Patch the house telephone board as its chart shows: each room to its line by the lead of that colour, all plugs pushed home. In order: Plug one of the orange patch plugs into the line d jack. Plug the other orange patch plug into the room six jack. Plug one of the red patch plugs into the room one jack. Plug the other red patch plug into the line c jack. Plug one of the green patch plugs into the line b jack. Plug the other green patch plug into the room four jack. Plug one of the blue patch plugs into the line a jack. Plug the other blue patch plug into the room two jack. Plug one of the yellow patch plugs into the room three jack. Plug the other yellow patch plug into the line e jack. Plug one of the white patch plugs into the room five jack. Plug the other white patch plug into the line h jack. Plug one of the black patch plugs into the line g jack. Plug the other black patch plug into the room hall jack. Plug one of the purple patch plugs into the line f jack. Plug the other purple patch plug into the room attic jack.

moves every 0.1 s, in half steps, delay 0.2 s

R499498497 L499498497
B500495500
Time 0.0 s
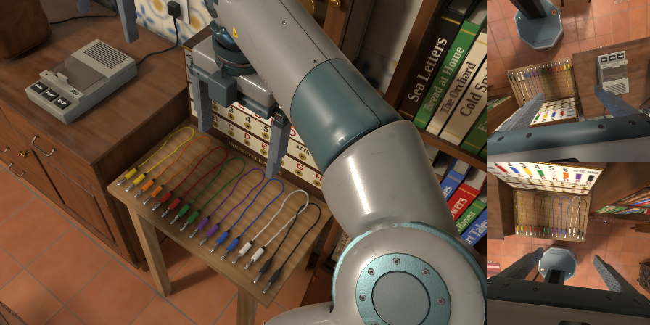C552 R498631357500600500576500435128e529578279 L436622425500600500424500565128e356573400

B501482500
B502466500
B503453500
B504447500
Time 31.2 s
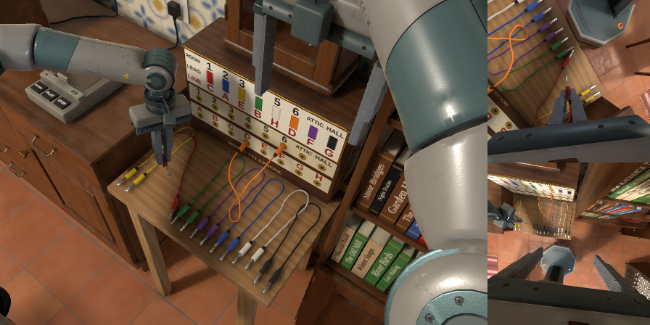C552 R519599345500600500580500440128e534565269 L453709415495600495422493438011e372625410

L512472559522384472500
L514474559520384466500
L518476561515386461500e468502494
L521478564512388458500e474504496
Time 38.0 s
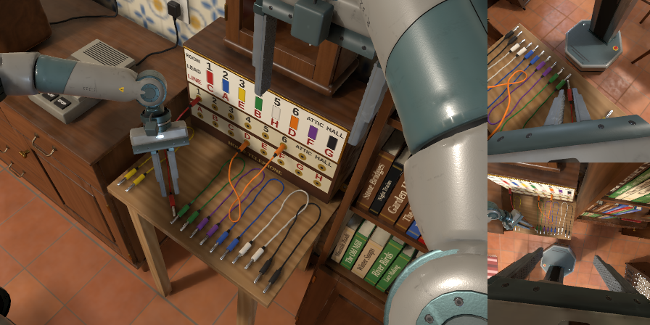C552 R519599345500600500580500440128e534565269 L457722395511589456403500475020e368644412

L498550499
L499546497
L499536497
L501524498
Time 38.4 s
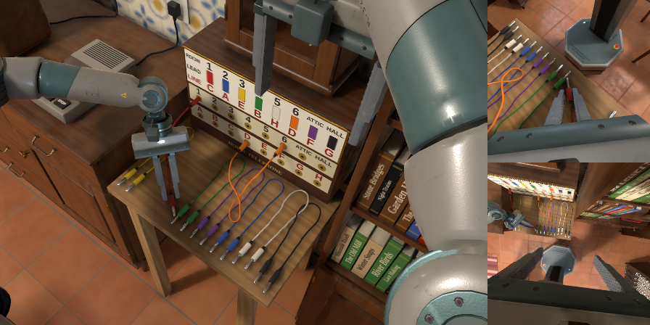C552 R520599346500600500580500440128e534565269 L457729396511589456403500476020e368647412

L501512498
hold
hold
L501500498500500500480
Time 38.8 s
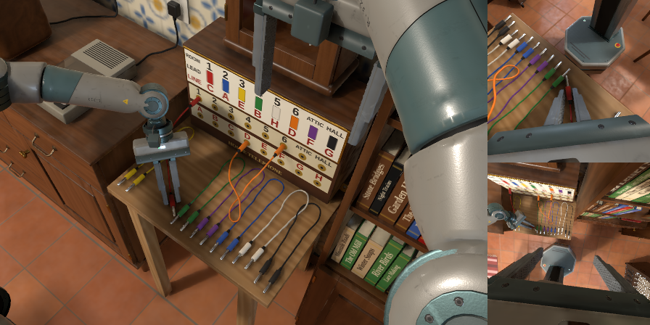C552 R519599345500600500580500440128e534565269 L457732396511589456403500475020e369649412

hold
hold
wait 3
L503474499502496501500
L506448502503488505500e498472499
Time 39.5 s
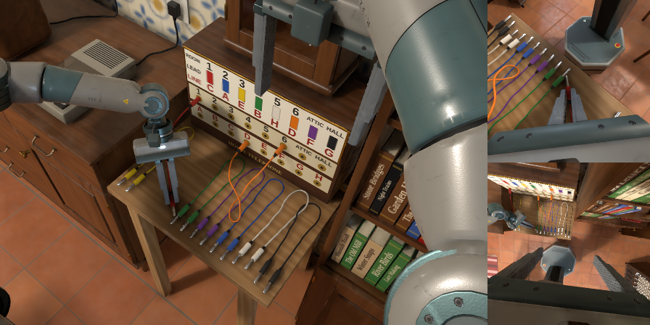C552 R519599345500600500580500440128e534565269 L457732396511589456403500475011e369649412

L517420512510460514500e501444498
L527412522518432523500
L540422537523406527500
L550436546523394525500
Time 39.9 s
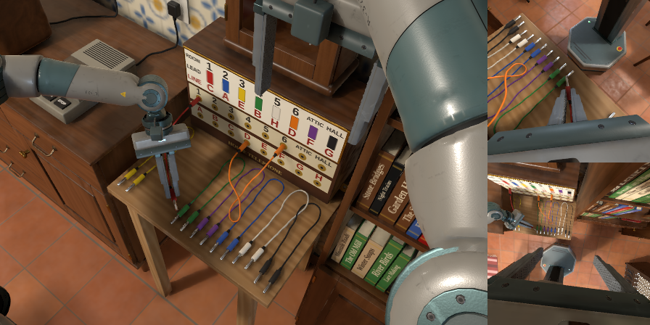C552 R519599346500600500580500440128e534565269 L459724397512591460407497464011e368645412

L554454554523386518500
L554464558523382512500e535444497
L554470560522380505500e533448496
L554472560520380496500e537452496
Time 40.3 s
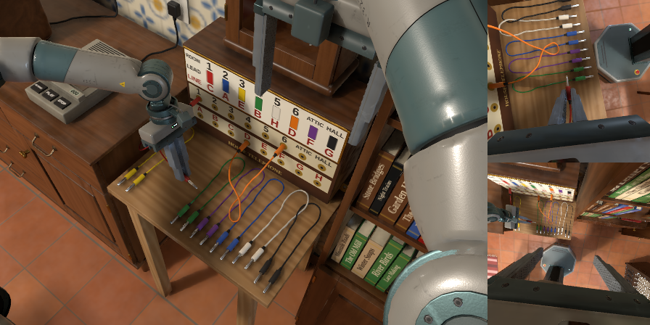C552 R520599345500600500580500440128e534565269 L468714406517597484451495413011e372632411

L551476563518380489500
L550480565518380483500
L551484570515380475500
L554490571515384469500e544492502
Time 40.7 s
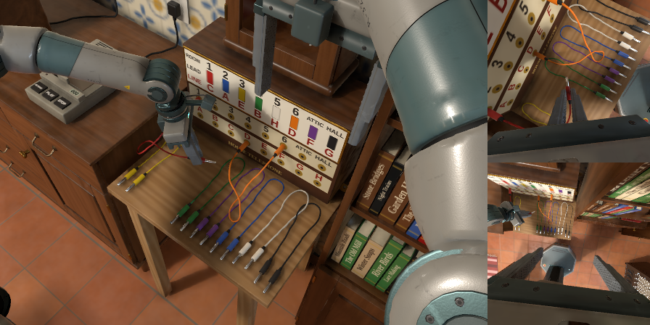C552 R520599345500600500580500440128e534565269 L475711415522597506507504400011e376626411

L549510567511394466500e547510505
L542532556511410468500e548526508
L530548542508440475500e537536508
L520548528505468485500
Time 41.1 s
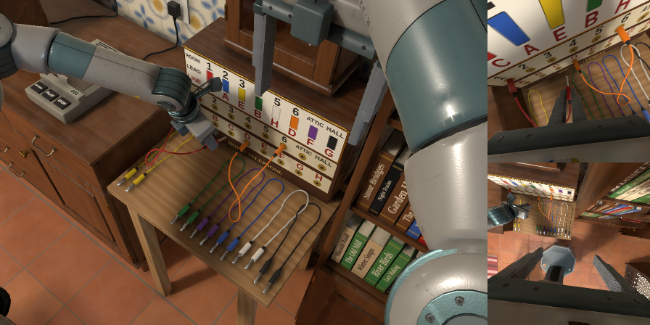C552 R519599345500600500580500440128e534565269 L483710427526592528566504425011e383624411

L510534514
hold
hold
hold
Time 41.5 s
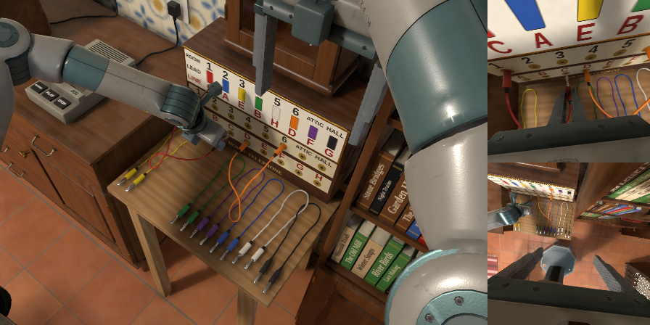C552 R520599346500600500580500440128e534565269 L487718432528589536580500439011e387630412

hold
L502496501
L504496506
L509496511
L512496515
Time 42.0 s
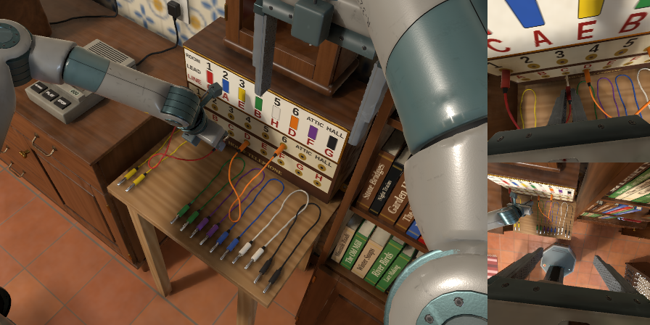C552 R520599345500600500580500440128e534565269 L487718432528589536580500439011e388630412

L518498521
L521498526
L526496530
L526496530
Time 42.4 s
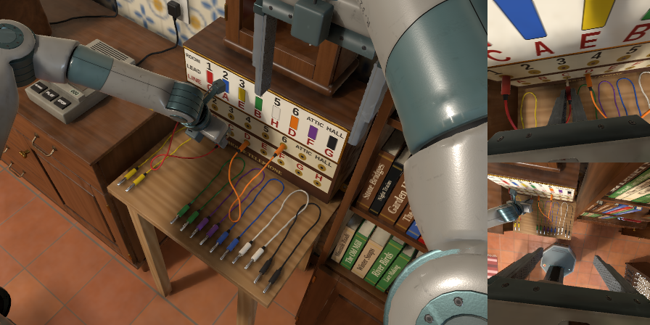C552 R519599345500600500580500440128e534565269 L489718435527589536580500440011e389630412

L524496529
L523498531
L521498526
hold
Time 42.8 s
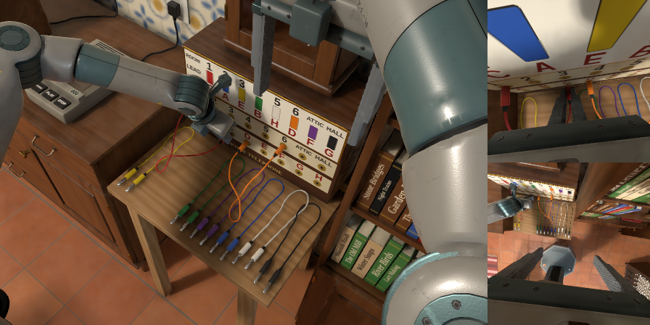C552 R519599345500600500580500440128e534565269 L491718438526590534580500439011e392631412

hold
hold
hold
L506496506
L500496500505500497510e498494499
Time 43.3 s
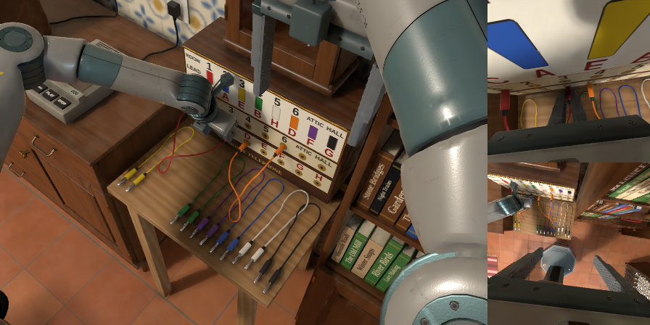C552 R519599345500600500580500440128e534566269 L492718439526590534580500440011e394632412

L499496497503500497508
L493496489503500499500
L484474478
L477454467502504501500
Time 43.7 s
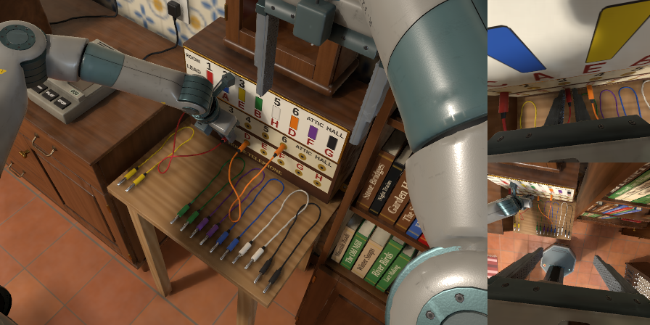C552 R520599346500600499580500440128e534565269 L493718440527590536580500439019e394631412

L470444450502526513500
L464448437501552528500
L462464430501578542500e497458491
L463480429499594548500e509464491
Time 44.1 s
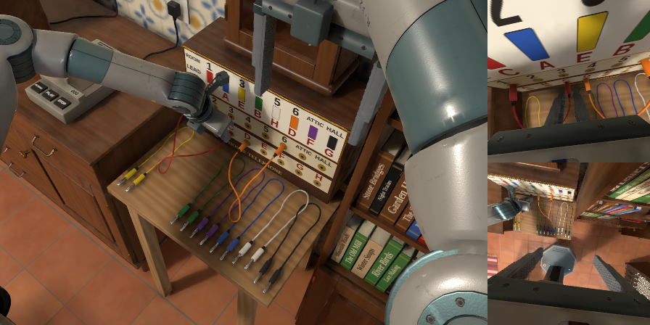C552 R519599345500600500580500440128e534565269 L488711433526590534572505431019e389626411

L466492430496604551500e517474493
L468500432492610548500e520488496
L470504437488612542500e522498499
L470508439485614539500e523506501
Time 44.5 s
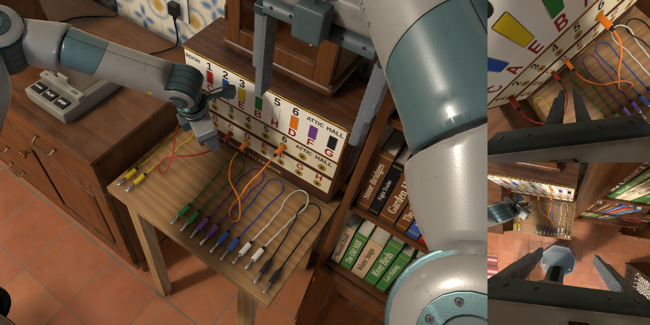C552 R520599345500600500580500440128e534565269 L482709422516596521522517404019e390621410

L472510440480614534500e522514503
L471510442477616530500e524518504
L471510442475616525500
L470508444472616520500
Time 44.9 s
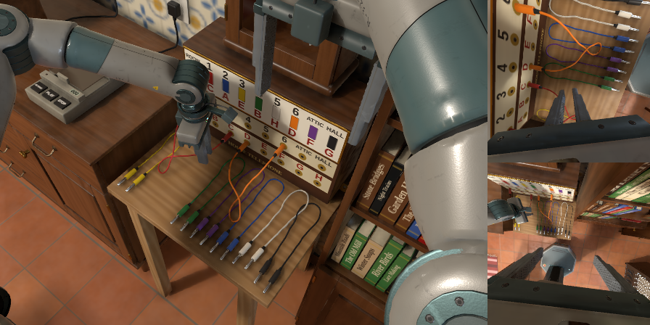C552 R520599345500600500580500440128e534565269 L478710413504600505457506410019e392622410

L471506442470616515500
L470506444465616509500
L471506442462614506500e522532505
L470506439459614503500
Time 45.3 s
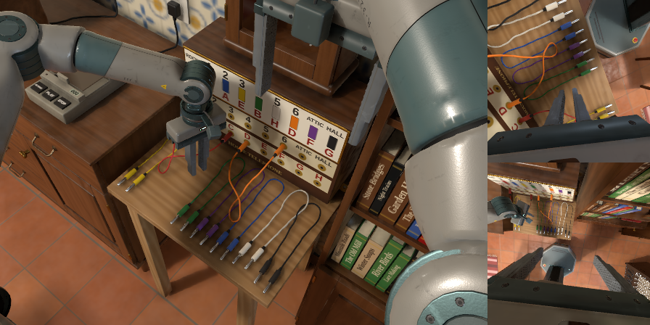C552 R520599345500600500580500440128e534565269 L474712405494599492415490448019e394625411

L470508437456612498500
L472514440453608495500
L475528448453600491500
L480538458457586490500e526560504
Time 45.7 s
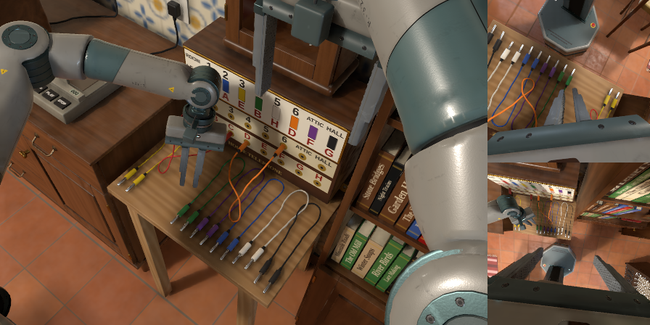C552 R520599345500600500580500440128e534565269 L469713395482596477402484512019e397631412

L486544472467562491500e520548503
L491540482478540495500
L494528492
L497514495496510499500
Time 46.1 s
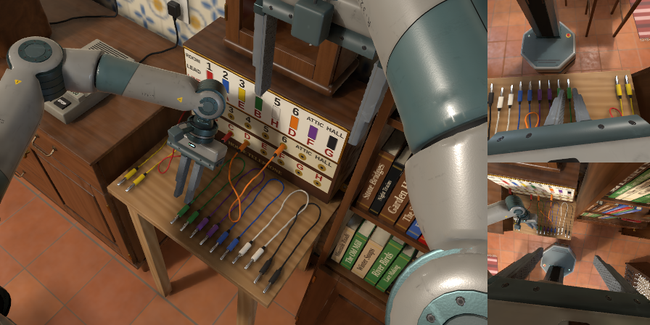C552 R520599345500600500580500440128e534565269 L465720389473590465419498558019e401641413

L499504497
hold
hold
L501518498
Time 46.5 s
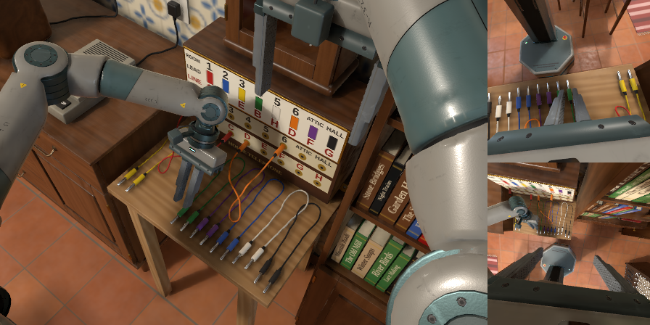C552 R520599345500600500580500440128e534565268 L465722388472589464421500562019e401642413

L499538497
L498550499
L498546499
L500534500
L501522498
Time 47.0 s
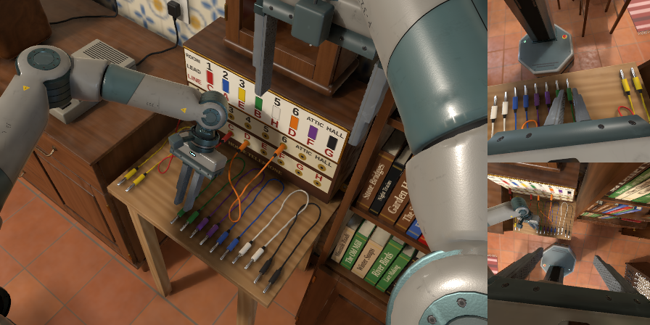C552 R520599345500600500580500440128e534565269 L465728389472589464421500562019e402646413

L501512498
hold
hold
L499500497500500500481
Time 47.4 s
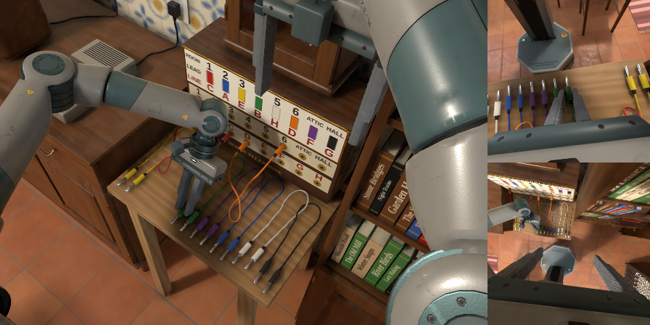C552 R520599345500600500580500440128e534565269 L465732389472589464421500562019e402648413

hold
hold
hold
hold
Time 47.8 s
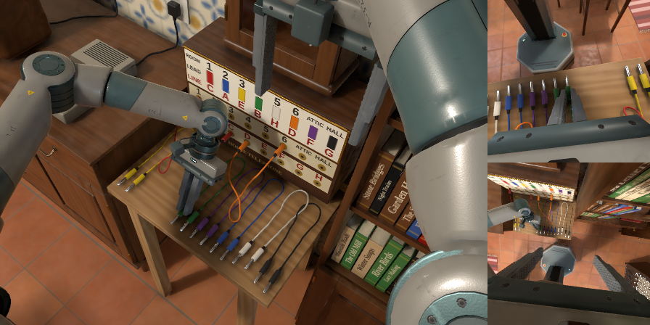C552 R520599345500600500580500440128e534565269 L465732389472589464421500562011e402648413

hold
L498474499502496501500
L498446499508488503500
L499416504520464504500e481440500
L497404508533438509500e469420498
L497402514543412510500e460410495
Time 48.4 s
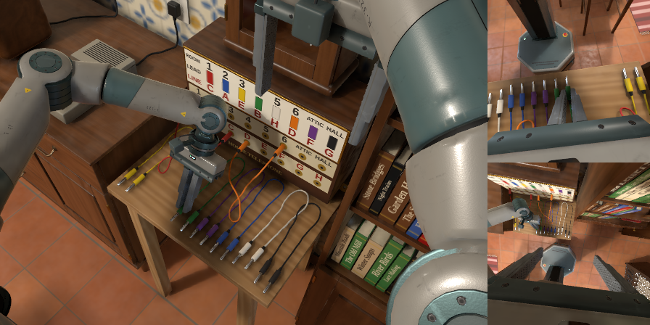C552 R520599346500600500580500440128e534565269 L465726389473590466417497556011e400644413

L496406520547398509500e456414492
L494414525546392507500e449418489
L494422532544390502500e449426487
L493428540540388499500e446434486
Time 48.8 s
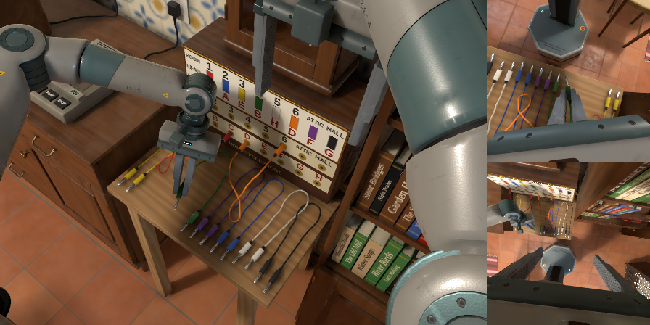C552 R520599345500600500580500440128e534565268 L465712391482595477402485513011e395633412

L492434544538386494500e446442484
L496442551533384490500e448450485
L498448556530384485500
L504456563528384480500
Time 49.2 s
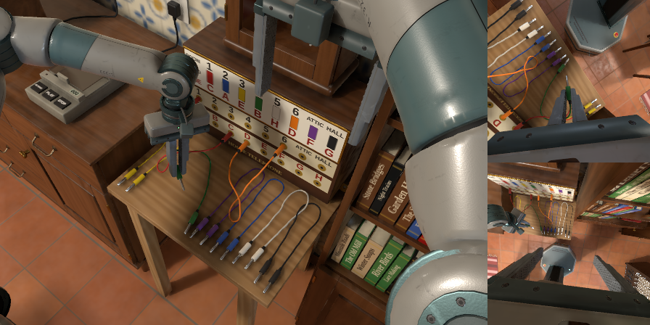C552 R520599345500600500580500440128e534565269 L463701398493599491414490449011e385621410

L509462568525386477500
L516470573522386472500e472484491
L519476576519386468500e475486492
L524484580515386463500
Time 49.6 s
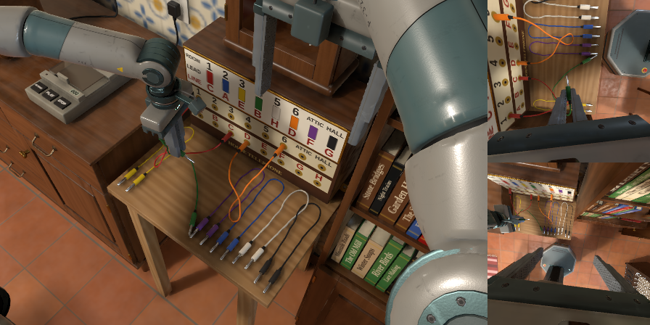C552 R519599345500600500580500440128e534565269 L464694410506599508470509405011e376615407

L526490580512388458500
L528502585509388454500
L528518585506392451500e489526507
L528550581503402453500
